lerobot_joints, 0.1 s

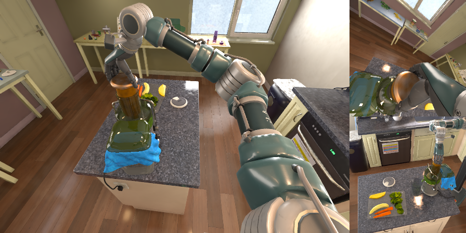R joints 91 37 -68 83 86 -78 5, 629 -90 438, -4 -1 -100, 76 64 -4, 87, tips 15 -8 124, 21 94 125, 4 93 125, -13 93 122, -28 99 105. Torso joints 914. Base. Head -28 45. Camera 126 -43 724, 62 -33 -71, -47 -88 0
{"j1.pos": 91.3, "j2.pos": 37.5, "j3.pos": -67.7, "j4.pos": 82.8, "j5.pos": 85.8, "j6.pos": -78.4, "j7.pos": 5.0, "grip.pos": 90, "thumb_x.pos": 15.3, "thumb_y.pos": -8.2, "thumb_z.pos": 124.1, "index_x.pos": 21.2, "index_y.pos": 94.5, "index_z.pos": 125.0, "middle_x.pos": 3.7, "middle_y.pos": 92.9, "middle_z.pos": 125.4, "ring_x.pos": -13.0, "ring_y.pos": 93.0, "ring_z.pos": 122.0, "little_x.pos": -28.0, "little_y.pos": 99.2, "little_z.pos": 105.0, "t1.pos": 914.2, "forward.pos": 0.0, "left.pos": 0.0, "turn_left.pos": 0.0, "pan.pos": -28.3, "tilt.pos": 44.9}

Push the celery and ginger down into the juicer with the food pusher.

{"j1.pos": 90.8, "j2.pos": 37.8, "j3.pos": -67.7, "j4.pos": 83.5, "j5.pos": 85.3, "j6.pos": -77.5, "j7.pos": 5.1, "grip.pos": 75, "thumb_x.pos": 15.4, "thumb_y.pos": 44.8, "thumb_z.pos": 123.1, "index_x.pos": 20.0, "index_y.pos": 64.6, "index_z.pos": 124.0, "middle_x.pos": 3.8, "middle_y.pos": 80.7, "middle_z.pos": 123.9, "ring_x.pos": -11.2, "ring_y.pos": 86.5, "ring_z.pos": 122.1, "little_x.pos": -28.0, "little_y.pos": 99.3, "little_z.pos": 105.0, "t1.pos": 914.2, "forward.pos": 0.0, "left.pos": 0.1, "turn_left.pos": 0.0, "pan.pos": -28.3, "tilt.pos": 44.9}
